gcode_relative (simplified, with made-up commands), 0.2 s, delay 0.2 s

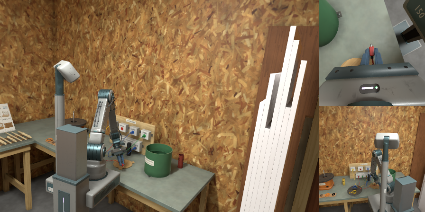R 346 -34 68, -21 -45 -87, -90 43 -1, 14. Base. Camera -1053 -821 892, 91 34 -22, 37 -93 8

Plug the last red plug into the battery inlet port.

G91 G1 X14.5 Y11.9 Z47.8 A0.0 B0.4 C10.2 S0.0
